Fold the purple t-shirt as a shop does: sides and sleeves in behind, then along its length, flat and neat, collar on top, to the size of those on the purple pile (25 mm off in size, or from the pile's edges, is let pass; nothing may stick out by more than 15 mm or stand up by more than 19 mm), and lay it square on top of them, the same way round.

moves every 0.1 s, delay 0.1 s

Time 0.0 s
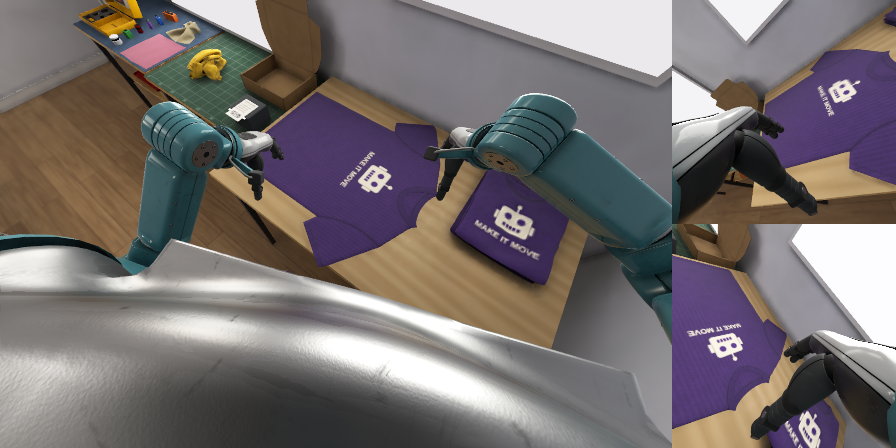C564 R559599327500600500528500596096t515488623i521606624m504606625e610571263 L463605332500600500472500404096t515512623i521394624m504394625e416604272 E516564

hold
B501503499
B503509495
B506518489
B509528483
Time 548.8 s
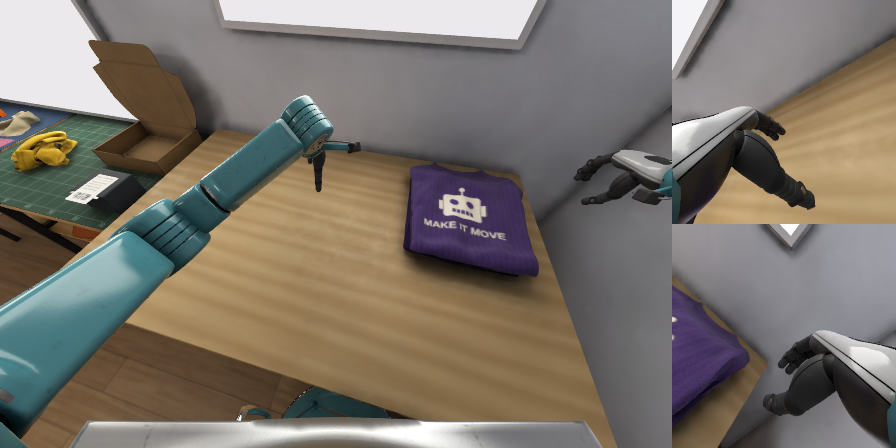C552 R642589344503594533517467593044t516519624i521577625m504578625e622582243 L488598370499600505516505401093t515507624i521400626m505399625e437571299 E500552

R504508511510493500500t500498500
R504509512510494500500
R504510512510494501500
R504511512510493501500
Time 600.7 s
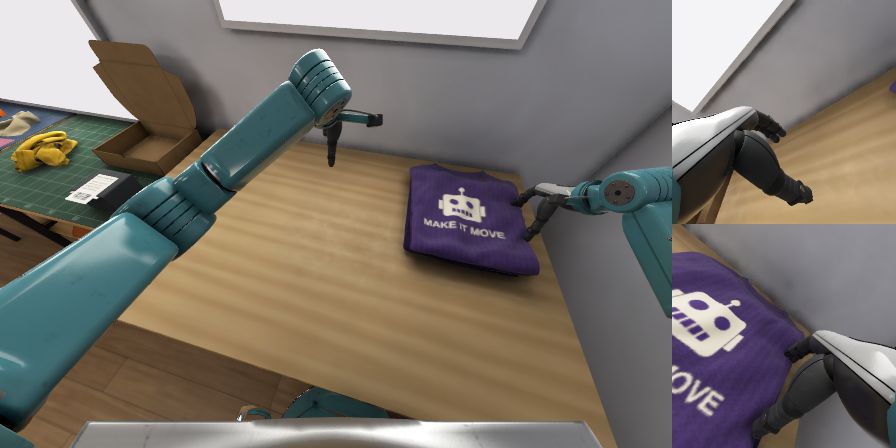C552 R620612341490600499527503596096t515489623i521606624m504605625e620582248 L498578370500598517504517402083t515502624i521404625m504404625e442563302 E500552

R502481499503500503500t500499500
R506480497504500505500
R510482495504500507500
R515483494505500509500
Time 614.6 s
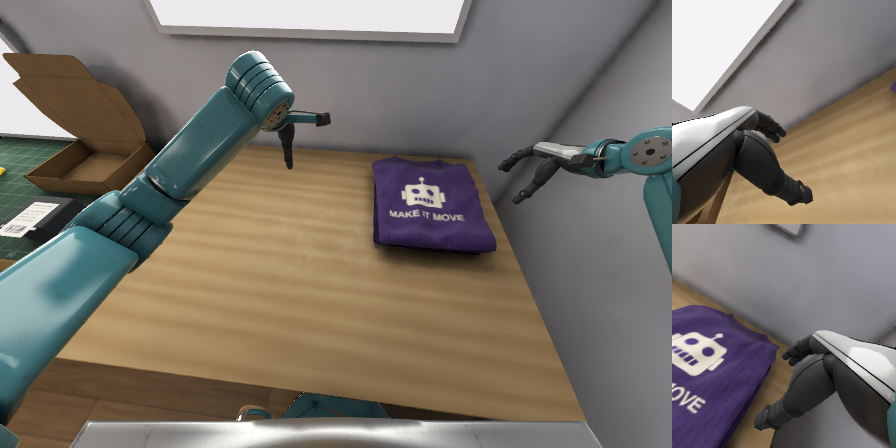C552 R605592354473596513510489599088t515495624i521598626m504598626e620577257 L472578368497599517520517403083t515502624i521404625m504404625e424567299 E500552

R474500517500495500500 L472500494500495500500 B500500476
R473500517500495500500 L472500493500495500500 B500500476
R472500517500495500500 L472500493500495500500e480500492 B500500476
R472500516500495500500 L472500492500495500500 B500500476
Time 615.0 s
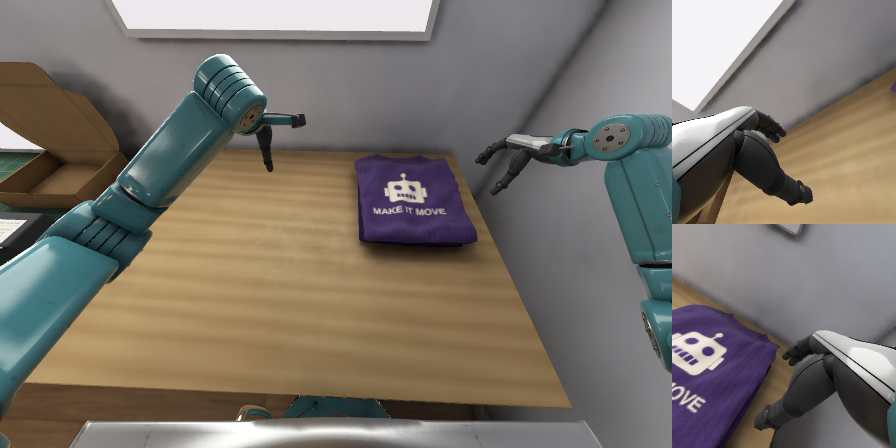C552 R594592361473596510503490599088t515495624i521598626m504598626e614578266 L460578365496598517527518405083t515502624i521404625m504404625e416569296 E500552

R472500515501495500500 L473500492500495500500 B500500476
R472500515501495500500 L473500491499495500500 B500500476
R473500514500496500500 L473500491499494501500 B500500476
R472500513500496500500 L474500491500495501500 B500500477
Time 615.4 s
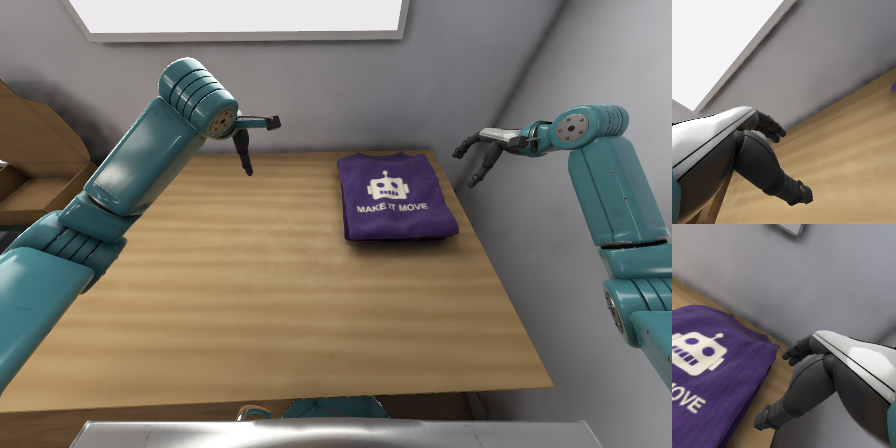C552 R582592368472596509496490599088t515495624i521598626m504598626e608578274 L448578362495598516534517407083t515502624i521404625m504404625e408570292 E500552

R473500512500495500500 L475500490500495500500 B500500478
R474499511500495500500 L476500490500495500500 B500500478
R475500510500496500500 L478500491500496500500 B500500479
R476500510500496500500 L479501491500496500500 B500500480
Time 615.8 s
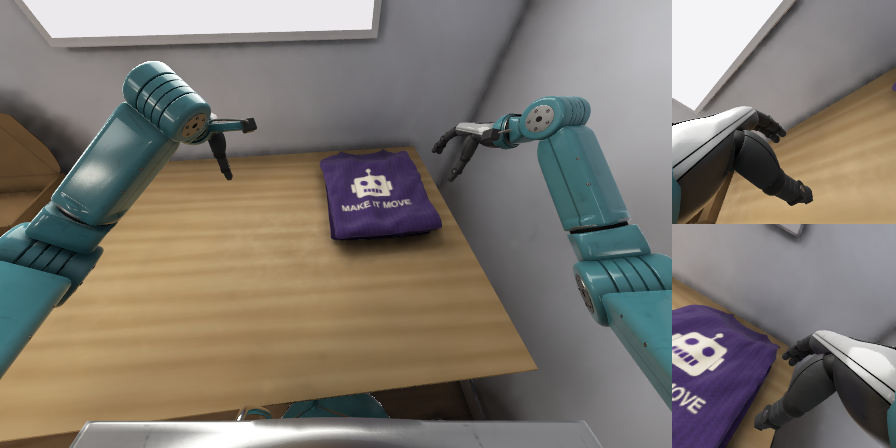C552 R571592373471596506489490599088t515495624i521598626m504598626e601577281 L437578358493598516541518410083t515502624i521404625m504404625e401570287 E500552

R477500509501496500500 L480500490500496500500 B500500482
R478500508501496500500 L481500491499496500500e486497490 B500500483
R480500507500497500500 L483500492499497500500 B500500484
R482500506500497500500 L484500492500497500500 B500500485
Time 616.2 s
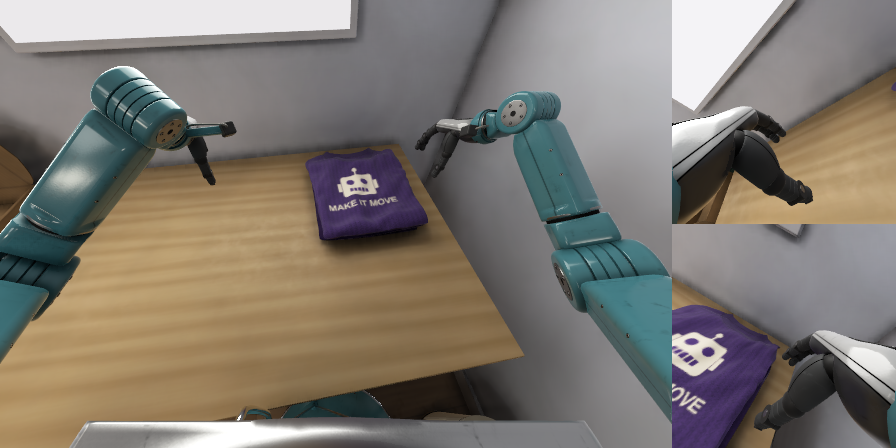C552 R561592377471596505483489598088t515495624i521598626m504598626e595576286 L429578354492598515546517413083t515502624i521404625m504404625e395570283 E500552

R483500506500497500500 L486500492500497500500 B500500486
R485500505 L488500493500497500500 B500500488
R487500504500498500500 L490500495500498500500 B500500490
R490499503 L491500496500498500500 B500500492
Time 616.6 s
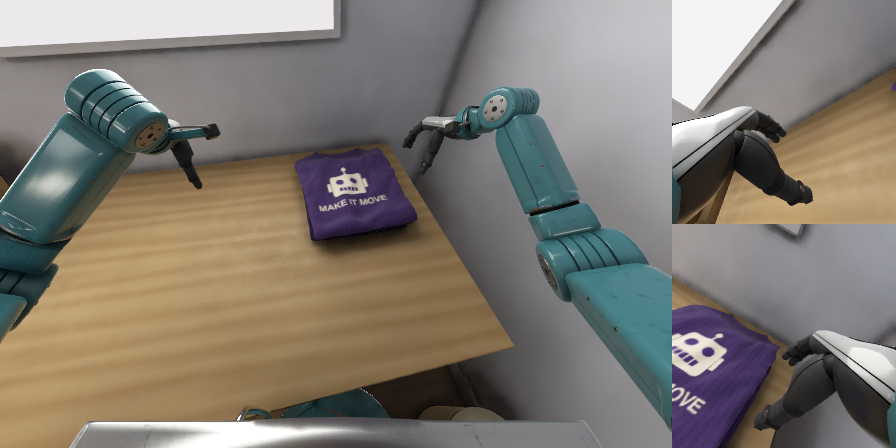C552 R554592379471596504479490597088t515495624i521598626m504598626e591575289 L423578351491598515549517415083t515502624i521404625m504404625e391570279 E500552

R492499502 L493500496 B500500493
R494501502500499500500 L495500497 B500500495
R496501501 L497500498 B500500497
L498500499500499500500
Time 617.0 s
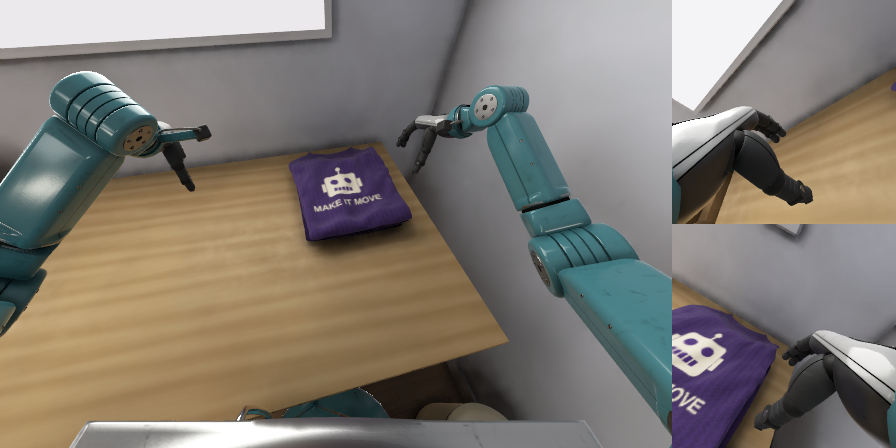C552 R550592380471596503478490597088t515495624i521598626m504598626e588574291 L420578349491598515551517416083t515502624i521404625m504404625e389570277 E500552

R499500500
hold
hold
hold
L502501502500501500500
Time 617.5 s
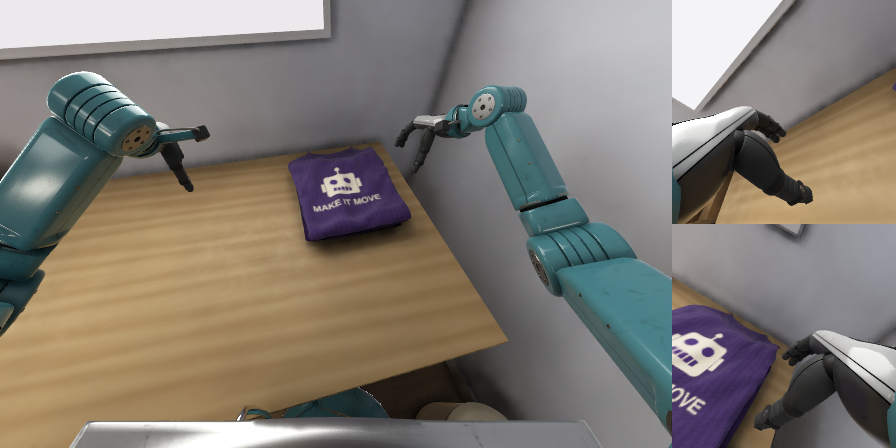C552 R550592380471596503477490597088t515495624i521598626m504598626e588574291 L419578349491598515552517416083t515502624i521404625m504404625e389570277 E500552

L505502504501502500500i500501500
L509503507502503500500t500499500m500501500
L514505511503505500500t500497500i500503500m500503500
L519507516504507500500t501493501i500505501
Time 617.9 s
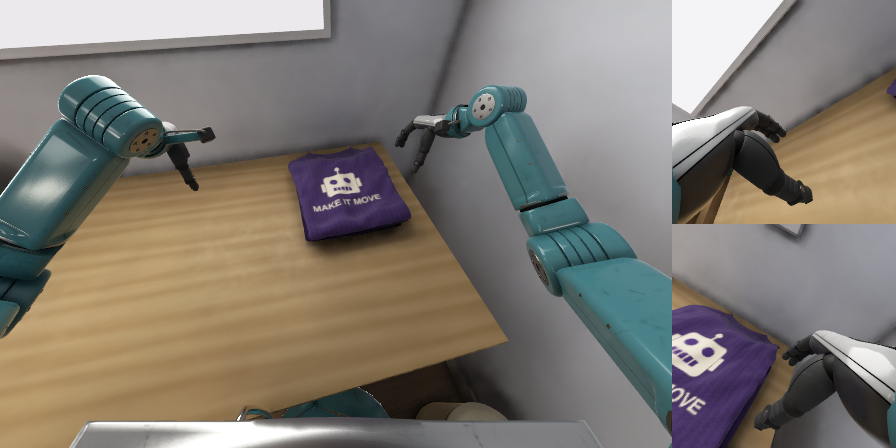C552 R550592380471596503477490597088t515495624i521598626m504598626e588574291 L422579351492598517549519415082t515502624i521405625m504405625e390570278 E500552

L523509519505509499500t500499500i500503500
L526510522506510499500t500496500i500504500m500502500
L527512524507511500500t500486500i500509500m500505500
L527513525508512500500t500498500i500502500m500504500
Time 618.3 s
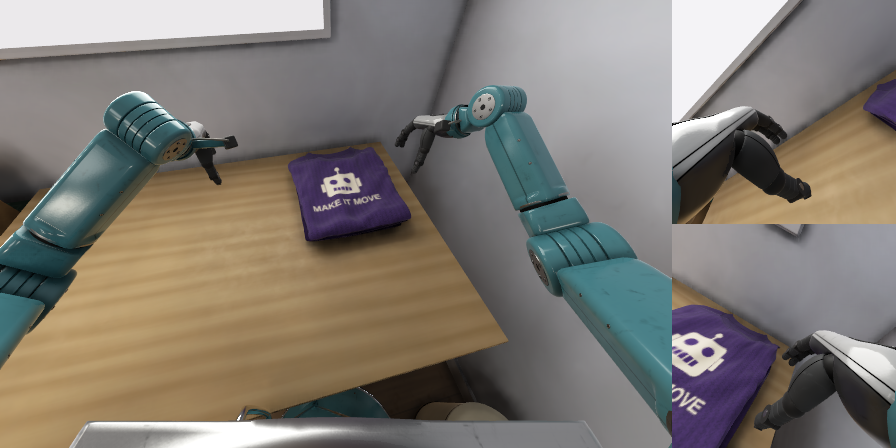C552 R550592380471596503477490597088t515495624i521598626m504598626e588574291 L432583360495597525537525411073t515497625i521410625m504408625e394573280 E500552

L526514525508512499500t500492500i500507500m500505500
L524515525508512499500t500503499i500499500m500502500
L522515524508511500500i500501500m500502500
L519515523509511500500t500500499i500501500m500502500
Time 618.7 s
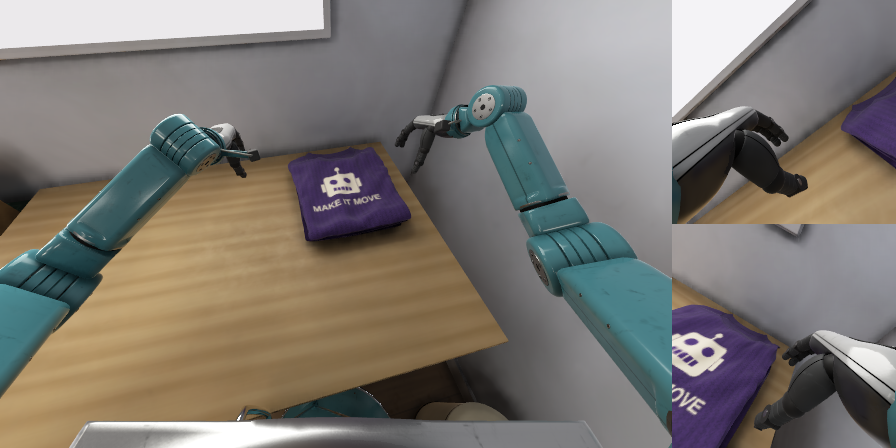C552 R550592380471596503477490597088t515495624i521598626m504598626e588574291 L443589371501593536522535409061t515490625i521415626m504413625e399577282 E500552

L517515522509511499500t500498500m500503500
L515516522509511499500t500495500i500502500m500501500e505505499
L514516522509510499500t501487500i500507500m500504500e506505500
L513517521510510499500t500498500i500502500e508507500
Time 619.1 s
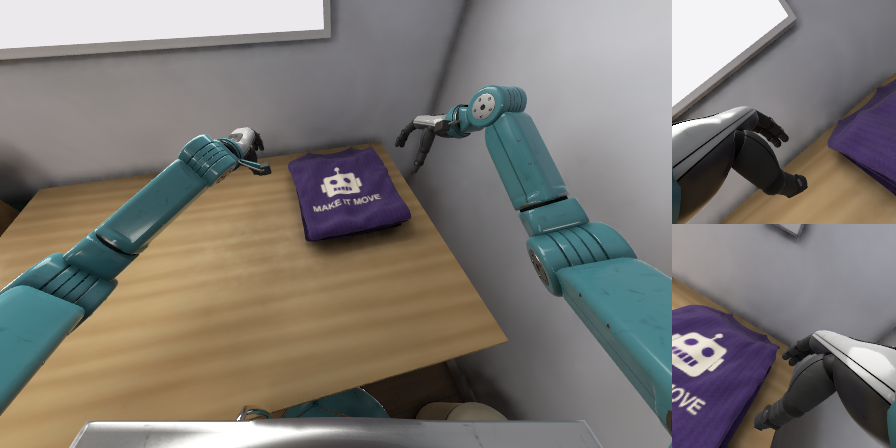C552 R550592380471596503477490597088t515495624i521598626m504598626e588574291 L451595381507588546508546411057t515488624i521417626m504415625e403580282 E500552

L512518521510510499500t500491499i500506499m500505499e509509500
L511518521511510499500t499503500i501500500m500503500e511508501
L510518521511509499500t500501500i500501500m500502500
L507516518510508499500m500502500
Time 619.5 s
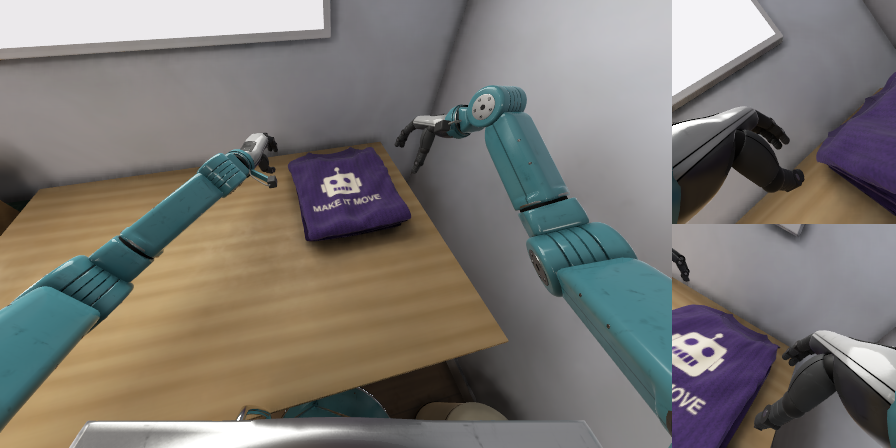C552 R550592380471596503477490597088t515495624i521598626m504598626e588574291 L456602390516581557496558419047t515482624i521422625m504420625e407583282 E500552

L505515515509507498500t500500501i500501500m500502500
L504513513507505498500t500497500i500502500m500501500
L503511510505504499500t500491499i500506499m500502500
L501507506504503500500t500500499i500501500
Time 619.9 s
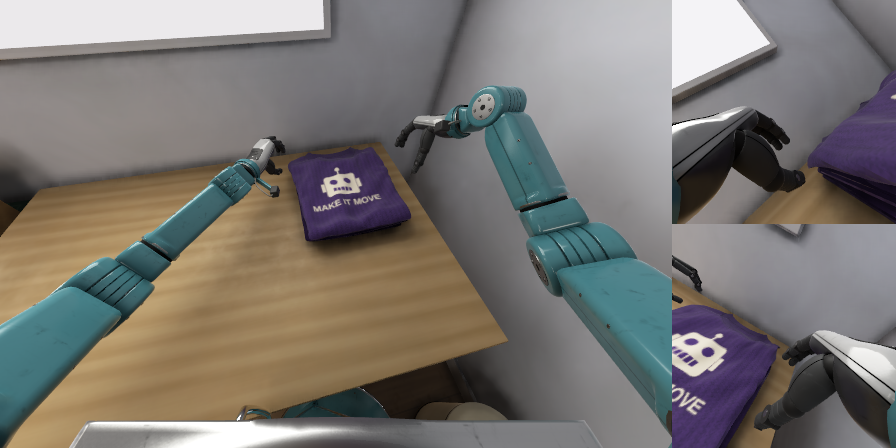C552 R550592380471596503477490597088t515495624i521598626m504598626e588574291 L459608397523573564490567426045t515482624i521423625m504422625e413586283 E500552

L500504503503502500500t500502500
hold
hold
hold
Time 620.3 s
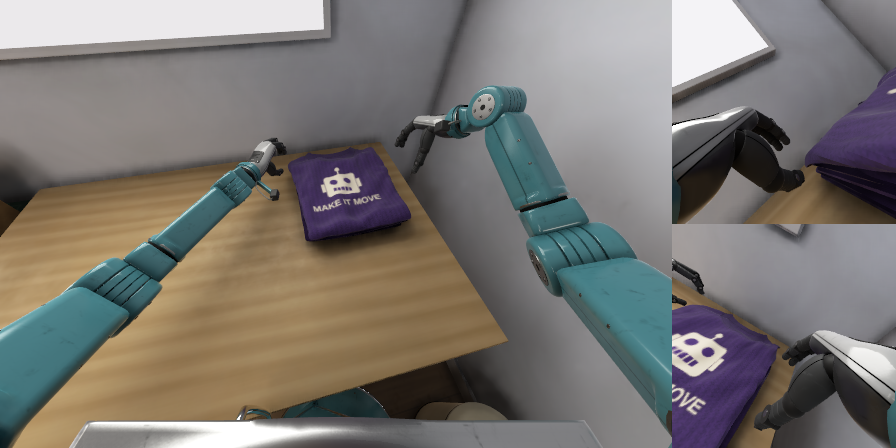C552 R550592380471596503477490597088t515495624i521598626m504598626e588574291 L459609398524571566488569429044t515483624i521424625m504423625e415587284 E500552

Lt500501500
hold
L501500501
L501501502
L502501503
L503501503
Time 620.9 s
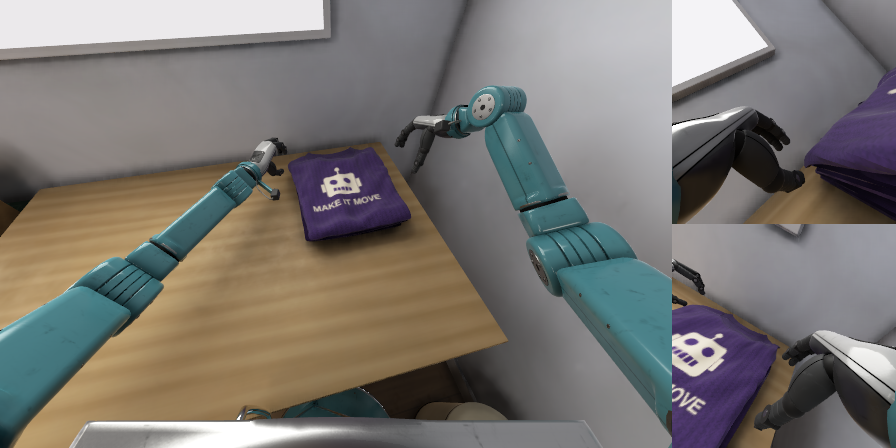C552 R550592380471596503477490597088t515495624i521598626m504598626e588574291 L459609399525571566488569429045t515483624i521424625m504423625e416587284 E500552

L505502504
L506502505
L507501506
L507500506
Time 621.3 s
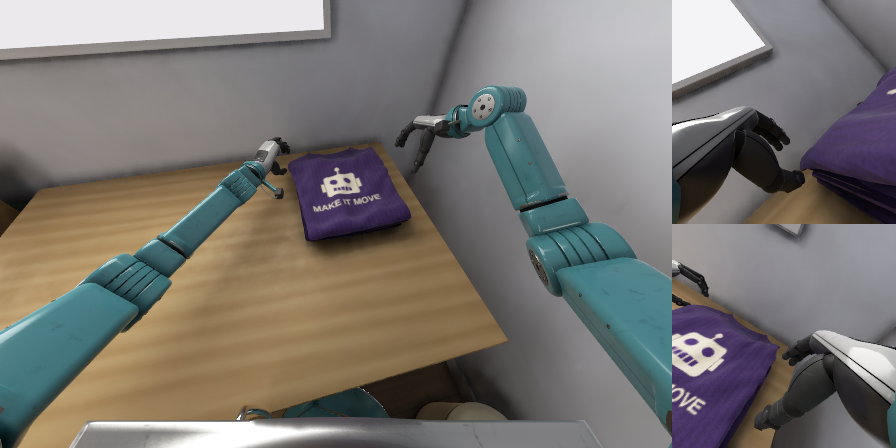C552 R550592380471596503477490597088t515495624i521598626m504598626e588574291 L462610401525571566488569429045t515483624i521424625m504423625e419587285 E500552

L508500506
L508500505
L508500504
L508500504
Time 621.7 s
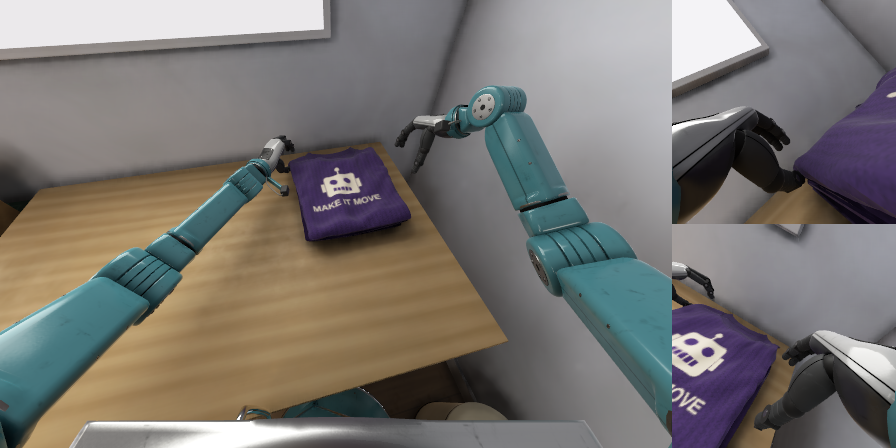C552 R550592380471596503477490597088t515495624i521598626m504598626e588574291 L465610403525571566488569429045t515483624i521424625m504423625e423586287 E500552

L508500504
L508500504
L508499504
L508499504
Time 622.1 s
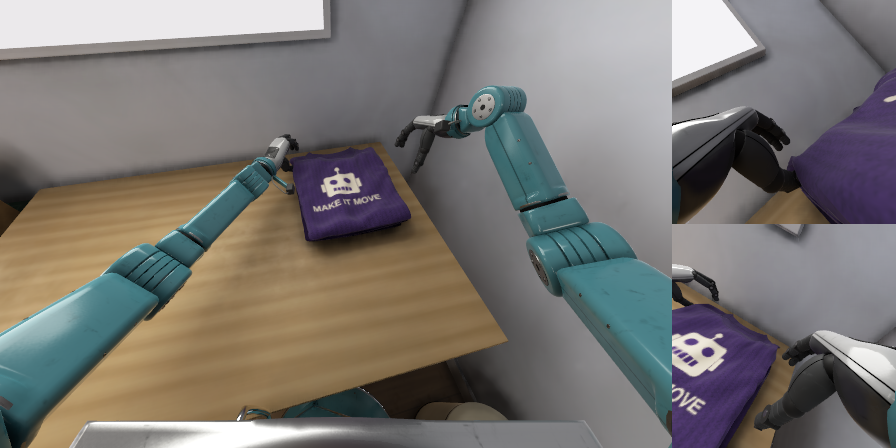C552 R550592380471596503477490597088t515495624i521598626m504598626e588574291 L468610405524571566488569429045t515483624i521424625m504423625e427586289 E500552

L507499503
L506499502
L504499501
L502500501
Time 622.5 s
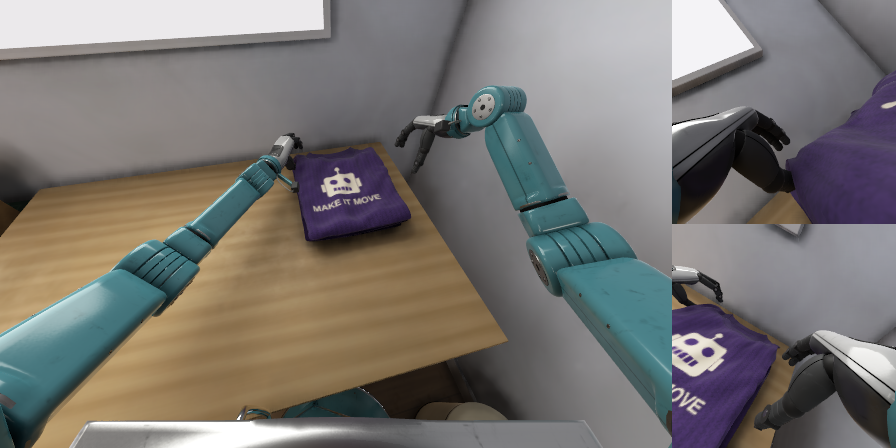C552 R550592380471596503477490597088t515495624i521598626m504598626e588574291 L471610406525571566488569429045t515483624i521424625m504423625e430585290 E500552

hold
hold
hold
L499500499
L497500498
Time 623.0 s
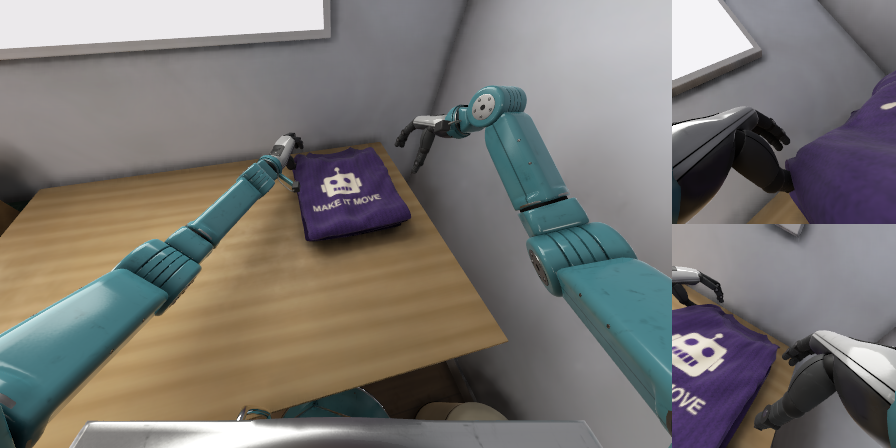C552 R550592380471596503477490597088t515495624i521598626m504598626e588574291 L471610406525571566488569429045t515483624i521424625m504423625e431585290 E500552

L494501497
L491501496
L489501494
L489500493
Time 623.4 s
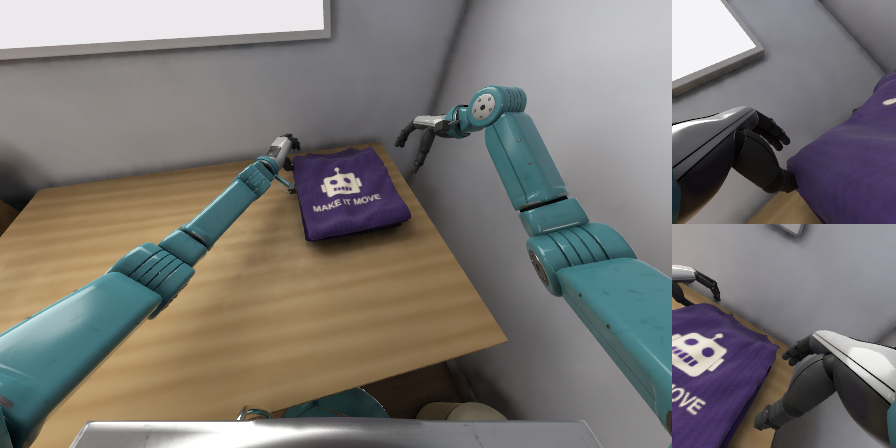C552 R550592380471596503477490597088t515495624i521598626m504598626e588574291 L469610404524571566488569429045t515483624i521424625m504423625e428585289 E500552

L489500493
L489500494
L489500494
L489499493
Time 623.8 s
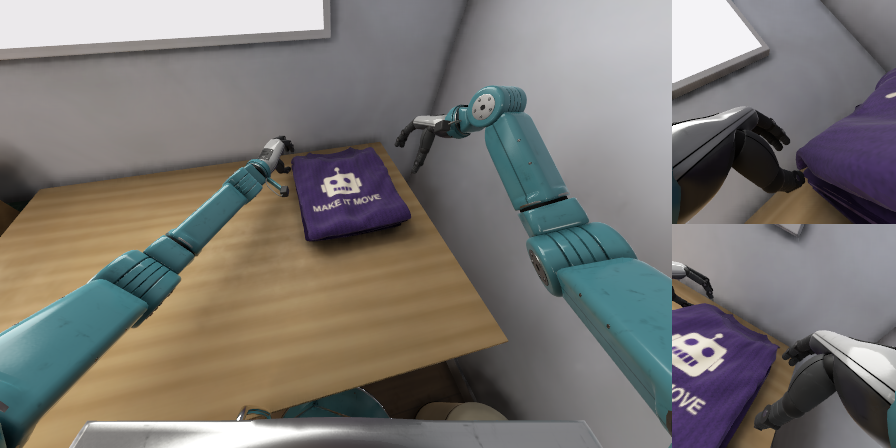C552 R550592380471596503477490597088t515495624i521598626m504598626e588574291 L464610402524571566488569429045t515483624i521424625m504423625e422587287 E500552

L490499493
L492499493
L494499495
L496499497
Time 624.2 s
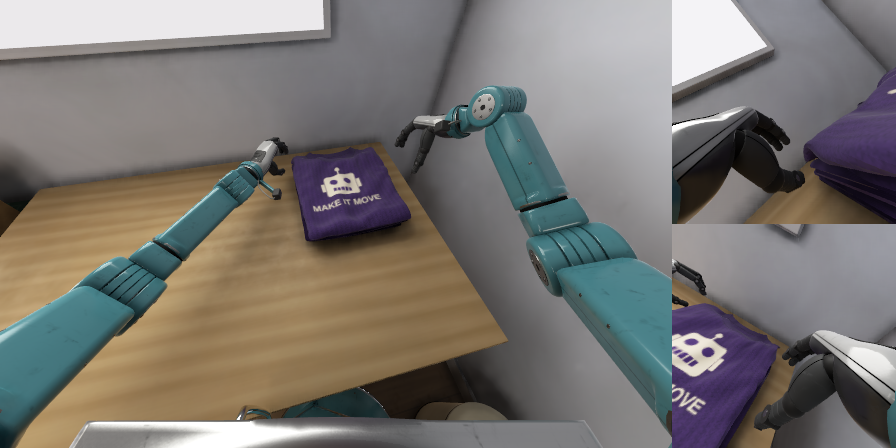C552 R550592380471596503477490597088t515495624i521598626m504598626e588574291 L460609399524571566488569429045t515483624i521424625m504423625e417587284 E500552

hold
hold
hold
R499500501t500499500m500501500 L500498500499499500500t500501500i500498500m500499500
R498500501i500501500m500502500 L500496500498499500500t500503500i500497500m500497500
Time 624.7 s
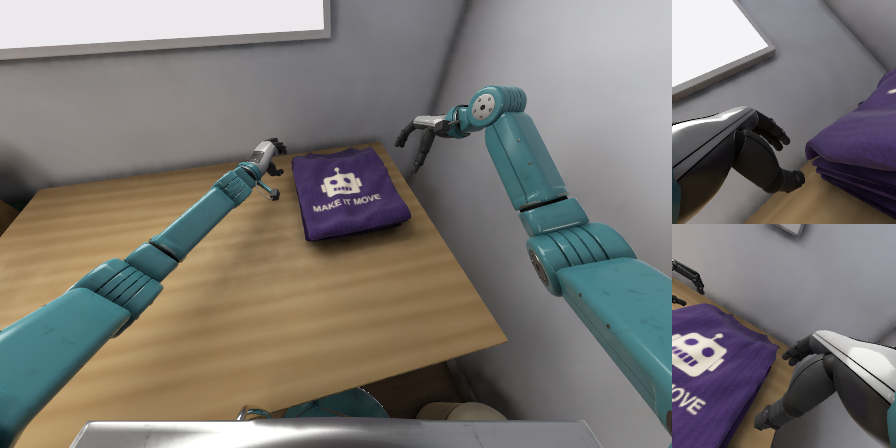C552 R550592380471596503477490597088t515495624i521598626m504598626e588574291 L459609398524571566488569429045t515483624i521424625m504423625e416588283 E500552

R496501502500500499500 L500492500497499500500t500506500i500494500m500494500
R495501503500500498500t501498500i500502500m500502500 L501489499495498500500t500503500i500498500m500498500
R492501505500501498500 L502485497493497501500t500506500i500494500m500494500
R491501505499501498500t500497500i500503500m500503500 L502482495491496501500t500502500i500498500m500498500e487480510
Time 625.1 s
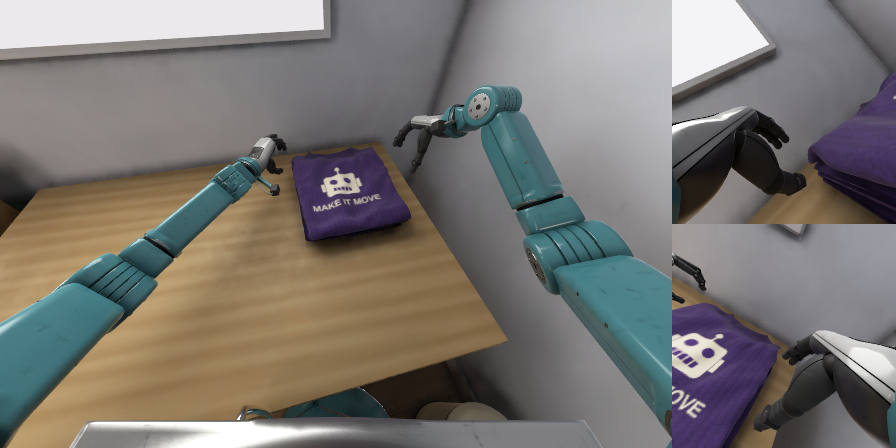C552 R548592381472596503477490597091t515494624i521600626m504600626e587574292 L459606398523574563490566426054t515488624i521419625m504419625e414585285 E500552

R489502506499500497500 L503481494489495501500t500507500i500493500m500493500
R488503506499500497500t500498499i500502499m500503499 L504483493488495501500t500502500i500498500m500498500
R487503506500501497500 L505486492487495501500t500507500i500493500m500494500
R486504505500501497500t500498500i500503499m500502500 L506490491487494501500t500502500i500498500m500498500
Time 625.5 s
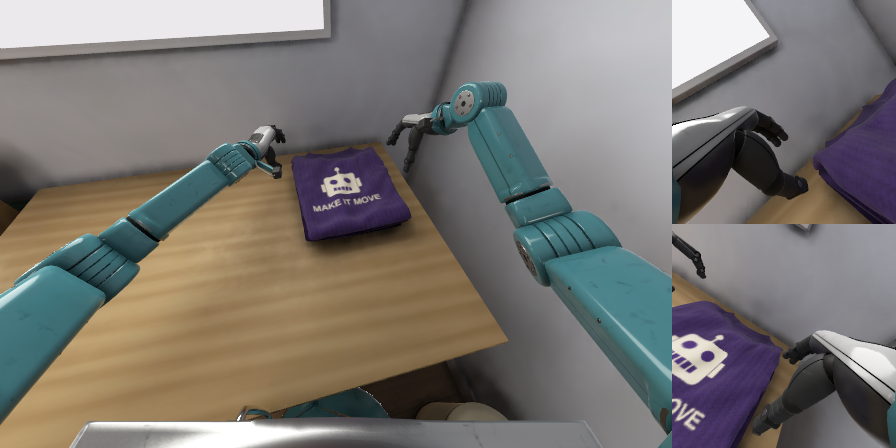C552 R544593384476597502477492597096t515491624i521601626m504603626e583572294 L460599395518583553494554416064t515493624i521414625m504413625e410577289 E500552

R486504505500500497500 L510494490487494500500t500507500i500493500m500493500
R486504505500500497500 L514499488486493500500t500502500i500498500m500498500
R486504504t500499500i500504499 L521501486485492500500t500507500i500493500m500493500
R484505504500500498500m500501500 L527501484485491499500t500503500i500498500m500498500
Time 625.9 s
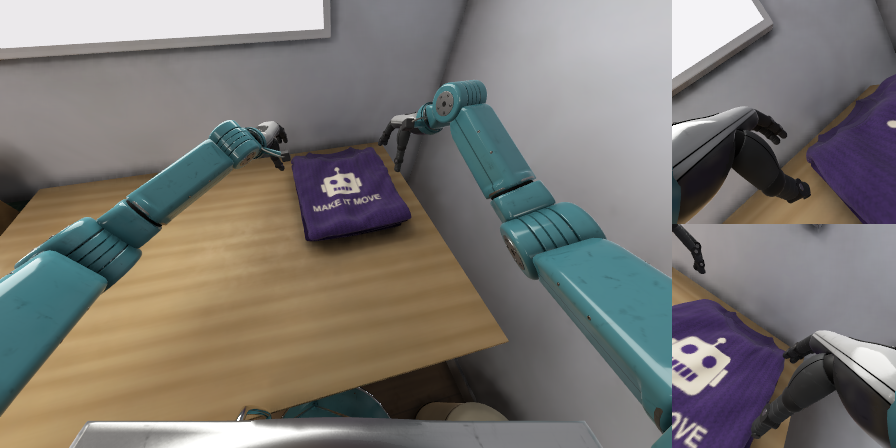C552 R538595386480598502478494597096t515489623i521602625m504605625e577570297 L464597390513592537502537407075t515498624i521408626m504408625e413573293 E500552

R485505503499500497500 L531502484485491499500t500507500i500493500m500493500
R485505503499500497500 L532503484486492498500t501502500i500498500m500497500
R486507502500500498500i500501500 L531504486487493498500t501507499i500493499m500492500
R488508502500500498500 L528505488489494498500t500508499i500493499m500491500e527493508
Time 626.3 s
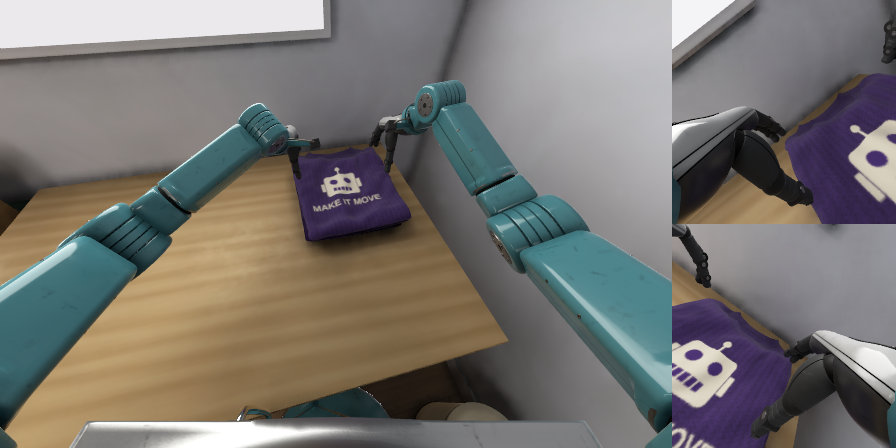C552 R532597387484599501477496597096t515488623i521605624m504606625e572569299 L476598382512598518515516402087t515504624i521402626m504402625e424571297 E500552

R491509501 L521507492492495499500e520494506
R493511501 L514509496495497499500
R495517500499500499500 L507514499m500499500
R497520500 L504518500499500500500
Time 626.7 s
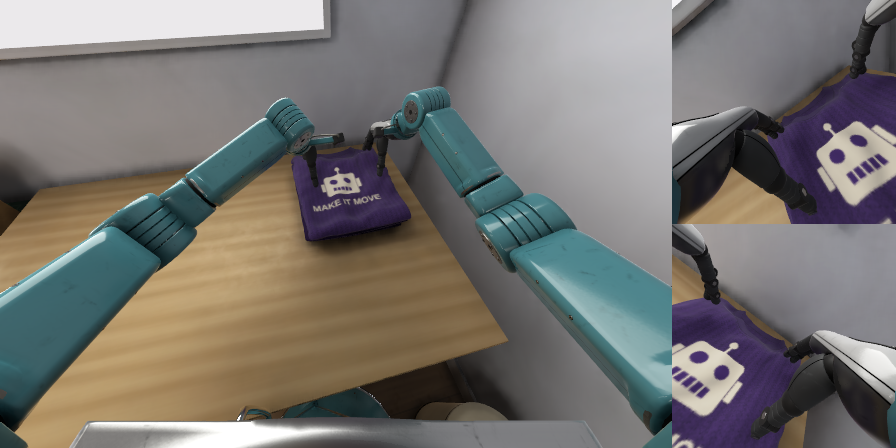C552 R528601388485599500477496597096t515488623i521604625m504606625e568569299 L485601378513599507522504403096t515512623i521395624m504394625e433569300 E500552

R499520499 L501520500
R500518500 L501518500
R499512500 L501514500
R499507500 L501508500
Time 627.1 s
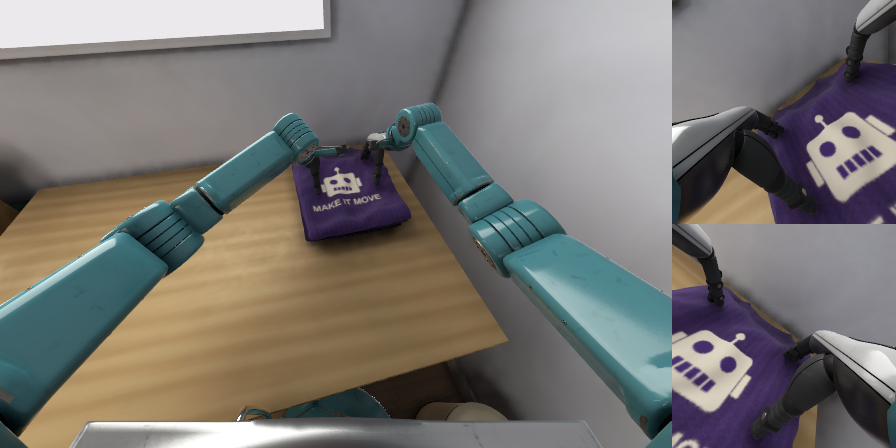C552 R527609388486599500477497597096t515488623i521604625m504606625e567571298 L486609378513599506522503403096t515512623i521395624m504394625e435572299 E500552

R500504500 L500503500
hold
hold
hold
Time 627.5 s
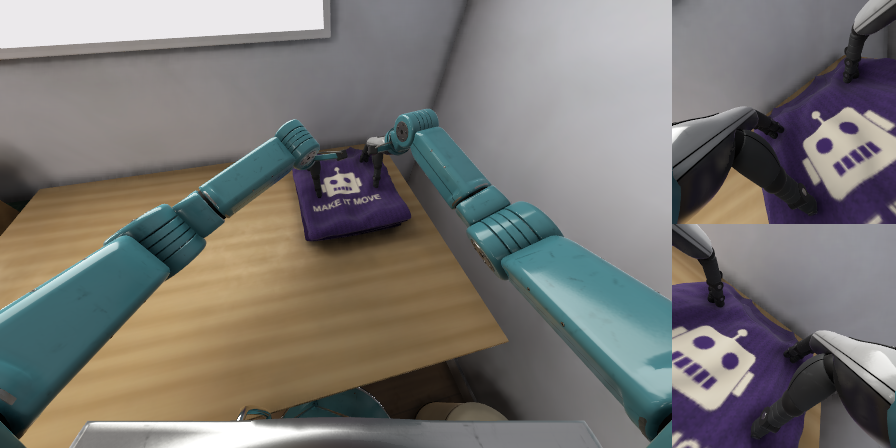C552 R527611388486599500477497597096t515488623i521604625m504606625e566572298 L487611378513599506522503403096t515512623i521395624m504394625e435573298 E500552

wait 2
R500501500 L500502500
R500502500 L500503500m500501500
R500503500 L500503500
R500503500 L500503500
Rm500501500 Lm501500500
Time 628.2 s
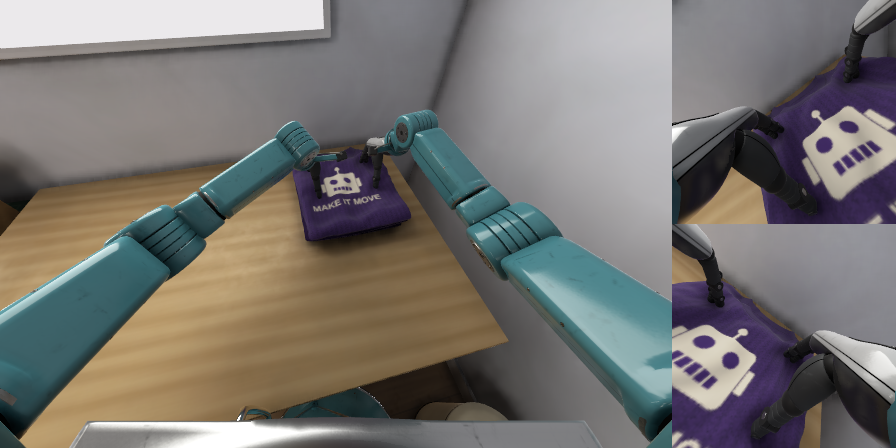C552 R527611388486599500477497597096t515488623i521604625m504606625e566572298 L487611378513599506522503403096t515512623i521395624m504394625e435573298 E500552

R500501500
hold
Rm501500500
Li500499500
hold
Lm499500501
R500501500 L500501500
R500502500 L500502500
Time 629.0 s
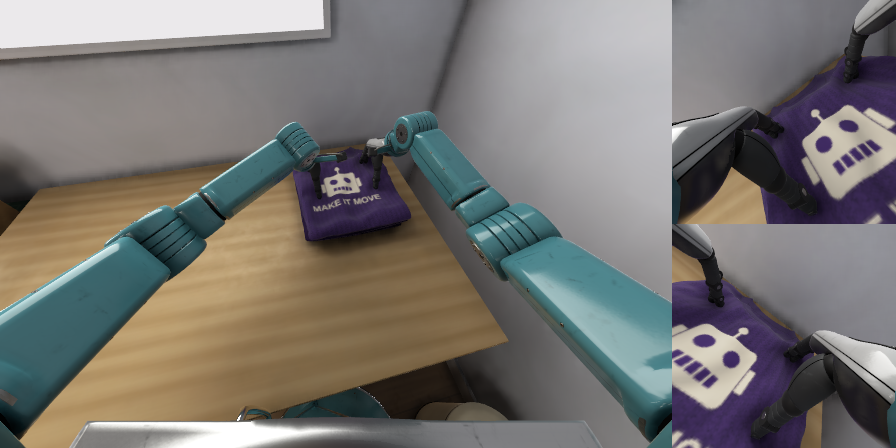C552 R527612388486599500477497597096t515488623i521604625m505607625e566572298 L487612378513599506522503403096t515512623i521395624m505394625e435573298 E500552

Rm499500500 L500503500m500501500
Rm499499500
Lt501500500
hold
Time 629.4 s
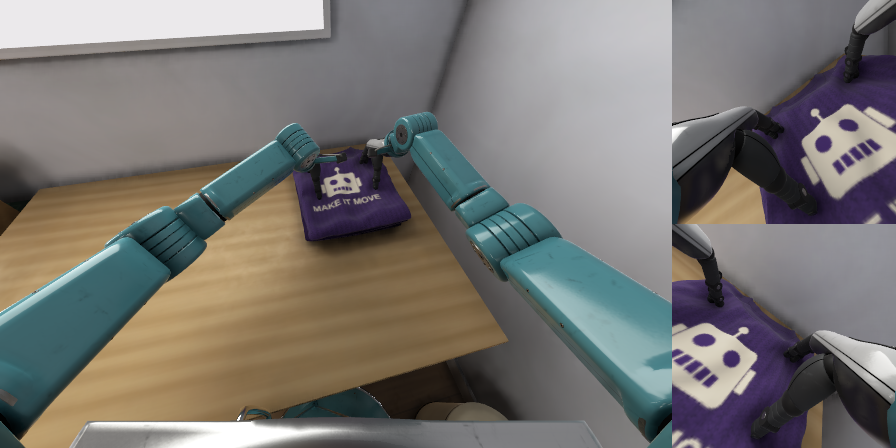C552 R527612388486599500477497597096t515488623i521604625m504606625e566573298 L487612378513599506522503403096t515512623i521395624m504394626e435574298 E500552

R500501500
hold
Li500498499
R500501500 Lm500500499
Rt501499500
hold
R500501500 Li500496499
Lm500500501
Li500496499
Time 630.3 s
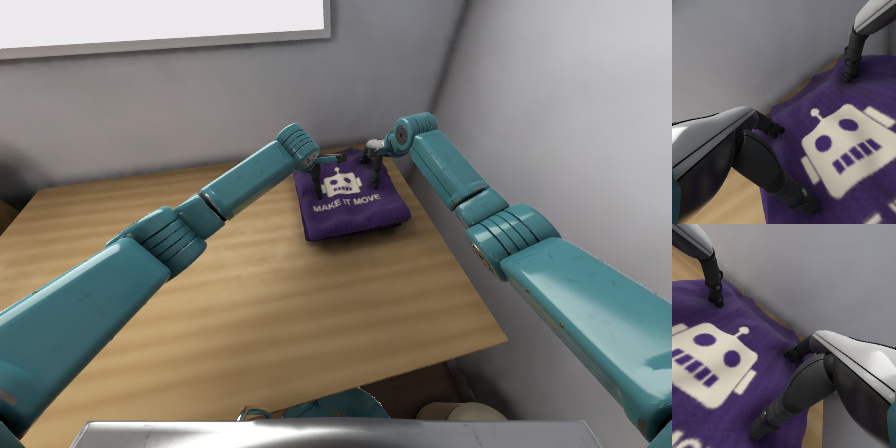C552 R527612388486599500477497597096t516487623i521604625m504606625e566573297 L487612378513599506522503403096t515512623i521396625m504394624e435574298 E500552

Lm500501501
Rt499500500m500499500 Lt500500499
hold
R500502500 L500502501i500501500
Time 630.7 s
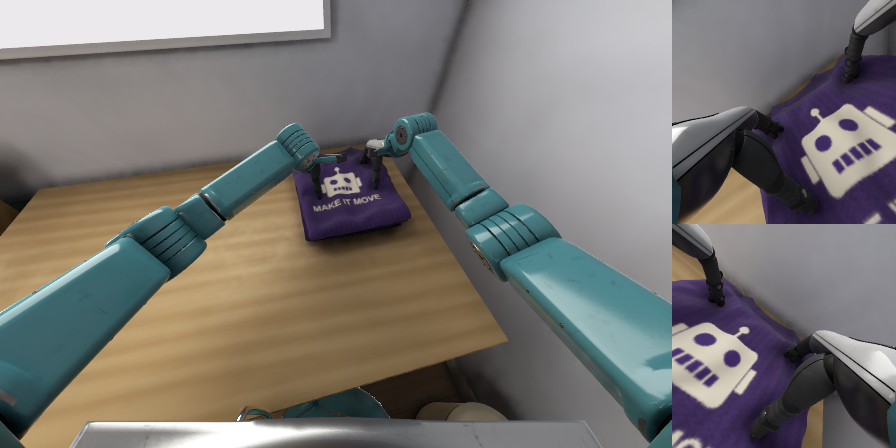C552 R527613388486599500477497597096t515488623i521604625m504606625e566573297 L487612378513599506522503403096t515512623i521394624m504394625e435574298 E500552

R500503500 L500503501
Lt500498500
Rt500501500 Lt500496501
Lt500495501i500496498
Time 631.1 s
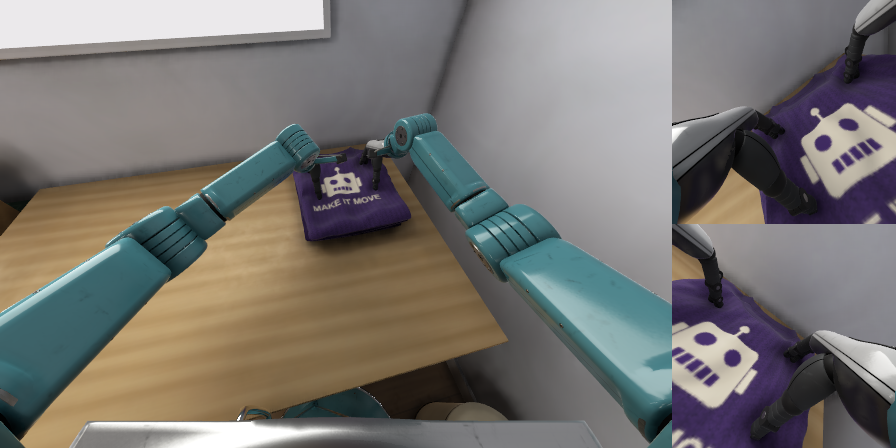C552 R527613388486599500477497597096t515487623i521604625m504606625e566573297 L486613379513599506522503403096t515512622i521398625m504394625e435574298 E500552

Rm501499500 Lt500495502i500495498
Li500494498
Lt500498501i501494498
Rm500499501 Lt500499500i501494498
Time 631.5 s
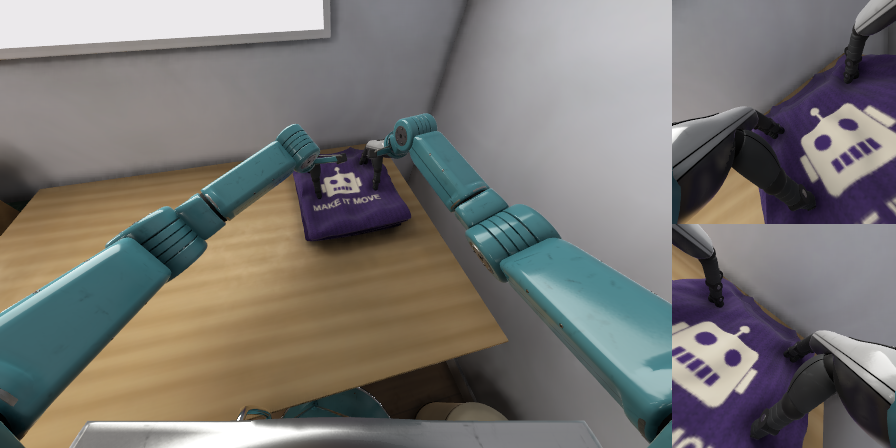C552 R527613388486599500477497597096t515488623i521604625m505606625e566573297 L487613378513599506522503403096t515508623i521395625m504394625e435574298 E500552

L500502500i500499500
R500503500 L500503500i500502501
Lt501499500
hold
